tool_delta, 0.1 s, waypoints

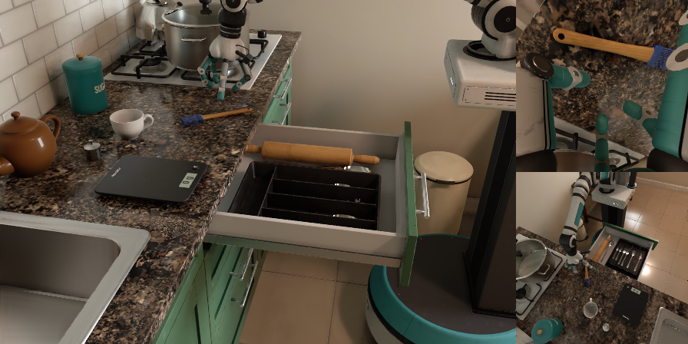R -109 575 1418, -17 99 -1, -93 -15 32, 57, tips 0 -36 138, 113 -37 129, 21 29 138, -22 29 139, -112 -36 129. Camera 788, -1 52 85, 100 1 0

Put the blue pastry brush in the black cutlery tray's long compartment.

R491491519515494505484t500510495i500500500m496494495r505493494l500500500
